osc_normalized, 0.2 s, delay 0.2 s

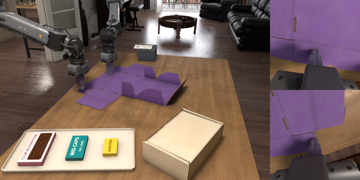R 171 -188 35, 0 2 -100, -1 -100 -2, 0. L 170 56 15, 0 0 -100, -1 -100 0, 0. Base. Camera 902 -964 552, -43 77 -46, 87 49 -1

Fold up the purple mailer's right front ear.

[0.003, 0.037, -0.036, 0.000, 0.000, 0.000, 1.00, 0.000, 0.000, 0.000, 0.000, 0.000, 0.000, 1.00, 0.000, 0.000, 0.000]
